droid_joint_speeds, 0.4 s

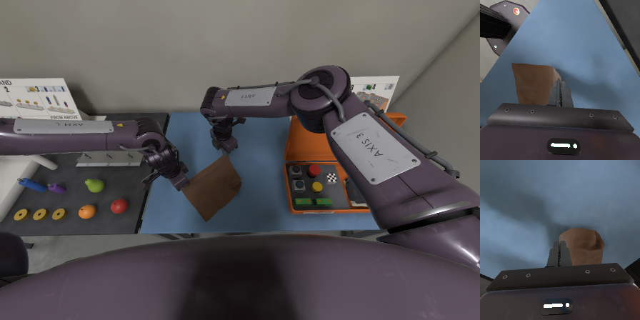R joints 90 -9 -125 55 -61 19 29, 540 39 106, 0 0 -100, -77 -64 1, 2. L joints 95 46 -125 112 -60 -8 102, 400 207 106, 0 0 -100, 77 63 0, 2. Torso joints 878. Base. Head -3 58. Camera 126 -1 723, 52 -3 -85, -5 -100 0

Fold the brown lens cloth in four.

[-0.17, -0.15, 0.04, -0.40, -0.08, 0.01, -0.21, 1.00, -0.05, -0.01, -0.03, -0.13, 0.07, 0.02, -0.11, 1.00, 0.000, 0.000, 0.000, 0.000, 0.00, 0.00]
